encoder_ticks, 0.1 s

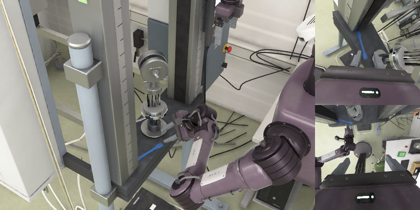R joints 170 20 -138 98 -84 69 138, 408 -172 537, 0 0 -100, 0 -100 0, 110. L joints 44 18 -83 96 26 -92 108, 532 10 117, 67 23 -71, 67 -60 43, 36. Torso joints 946. Camera -16 928 1287, 39 -61 -69, -84 -54 0
3979,2270,483,3160,1092,2827,3619,110,2546,2250,1105,3143,2349,1001,3278,36,946

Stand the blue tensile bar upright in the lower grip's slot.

3977,2269,481,3158,1093,2827,3618,110,2427,2160,1334,3065,2309,975,3162,36,946
